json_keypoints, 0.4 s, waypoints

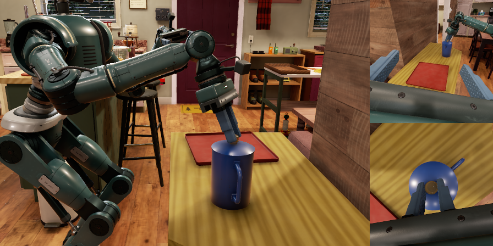R 583 -474 164, 39 -18 -91, -42 -91 0, 21. L 434 185 340, 42 -90 -7, -88 -40 -24, 110. Base. Camera 502 -1143 399, -4 95 -30, 100 4 1
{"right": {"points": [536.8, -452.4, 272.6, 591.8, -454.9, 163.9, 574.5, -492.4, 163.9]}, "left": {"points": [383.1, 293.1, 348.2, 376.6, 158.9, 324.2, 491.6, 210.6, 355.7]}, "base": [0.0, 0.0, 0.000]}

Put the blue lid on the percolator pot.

{"right": {"points": [538.2, -453.3, 271.2, 596.9, -444.4, 162.0, 570.0, -503.0, 161.8]}, "left": {"points": [383.9, 292.5, 348.2, 377.3, 158.3, 324.2, 492.4, 210.0, 355.5]}}
